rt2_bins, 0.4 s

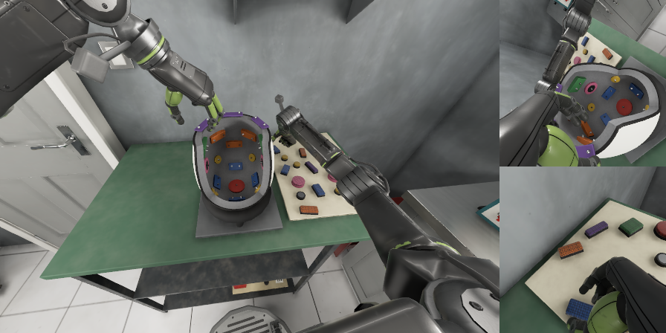R 703 -302 68, 48 35 -80, 21 -94 -27, 22, tips 15 21 124, 15 73 126, 6 43 74, -10 41 66, -22 39 60. L 476 14 321, 38 12 -92, 17 97 19, 50, tips 15 -14 124, 24 -80 125, 7 -80 125, -10 -40 67, -21 -39 59. Base. Camera 105 -22 506, 71 -18 -68, -24 -97 0

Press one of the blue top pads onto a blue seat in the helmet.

0 131 129 127 84 183 132 196 128 128 128 128 128 128 128 128 128 128 128 128 128 128 128 154 126 121 134 95 39 121 128 128 128 128 128 128 128 128 128 128 128 128 128 128 128 128 128 128
